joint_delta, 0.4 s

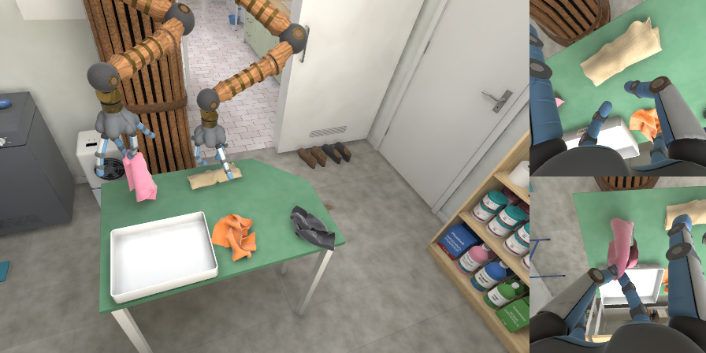R joints -84 67 111 124 -58 -87 -87, 483 -103 1132, 1 1 -100, 74 67 1, 0, tips 0 -8 181, 123 0 175, 0 11 181, -115 0 177. L joints 60 64 -129 118 47 -73 5, 441 200 999, 0 0 -100, -34 94 0, 40, tips 0 30 179, 146 0 158, 0 -30 179, -140 0 163. Torso joints 674. Base. Camera 1378 15 1860, -64 30 -70, 34 94 9

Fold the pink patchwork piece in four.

R496506482515482483479500t500521487i506500496m500471482r499500500 L500500500500500500500499t500500500i499500501m500501500r494500494
